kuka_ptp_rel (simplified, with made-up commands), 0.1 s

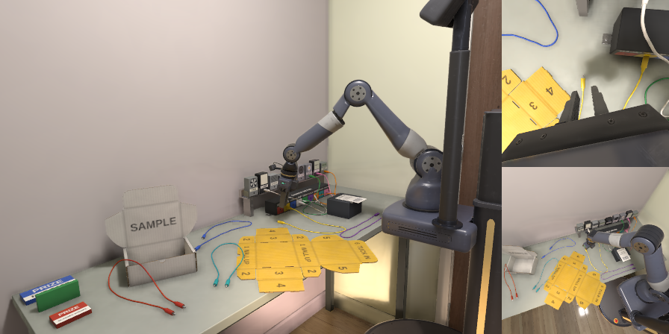R joints -30 49 78 -3 41 11, 539 270 87, 18 7 -98, 36 -93 0, 25. Torso joints 519. Base. Camera -391 1384 549, 69 -69 -20, -71 -70 -4

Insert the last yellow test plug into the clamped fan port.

PTP_REL {A1 0.11, A2 0.21, A3 0.12, A4 0.35, A5 -0.58, A6 -0.69}
